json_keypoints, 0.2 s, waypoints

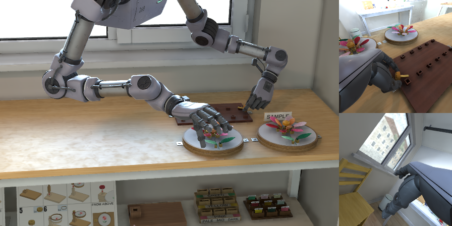R 406 -236 217, 67 -20 -71, 67 -25 70, 96, tips 15 -12 123, 26 105 124, 5 106 125, -16 106 122, -40 102 103. L 299 428 29, -50 -8 -86, -31 95 9, 11, tips 13 -28 124, 22 -63 126, 5 -44 68, -11 -40 61, -27 -38 55. Base. Camera 897 -1605 930, -38 83 -41, 90 43 2
{"right": {"points": [325.3, -211.3, 302.6, 367.0, -221.3, 176.4, 444.7, -249.8, 257.7], "thumb": [15.0, -12.0, 123.1], "index": [25.9, 105.4, 124.4], "middle": [5.0, 106.3, 125.3], "ring": [-16.1, 106.2, 121.7], "little": [-39.7, 102.0, 103.2]}, "left": {"points": [359.4, 438.1, 132.7, 294.6, 442.8, 30.7, 304.0, 413.5, 28.0], "thumb": [13.1, -27.7, 124.0], "index": [21.9, -63.5, 125.6], "middle": [5.0, -43.7, 68.3], "ring": [-11.4, -40.1, 60.6], "little": [-27.1, -37.7, 54.8]}, "base": [0.0, 0.0, 0.000]}

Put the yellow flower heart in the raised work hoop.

{"right": {"points": [325.2, -211.4, 302.3, 366.9, -221.4, 176.1, 444.6, -249.9, 257.4]}, "left": {"points": [359.3, 436.7, 150.0, 296.1, 436.2, 47.5, 302.2, 417.3, 45.8], "thumb": [17.9, -47.6, 118.1], "index": [20.9, -43.7, 118.4], "middle": [5.0, -43.7, 65.8], "ring": [-11.4, -40.6, 58.0], "little": [-27.1, -38.2, 53.2]}}
